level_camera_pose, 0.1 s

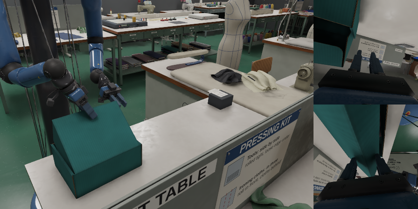R -259 490 848, 46 88 11, -60 22 77, 55. L -156 539 1027, 64 37 -67, 71 6 71, 26. Base. Camera 724, 1 46 89, 100 -3 0
R435623462546588511440522577055 L461635507564537433571506571026 B500500500

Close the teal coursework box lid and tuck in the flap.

R434626464550587506441529576054
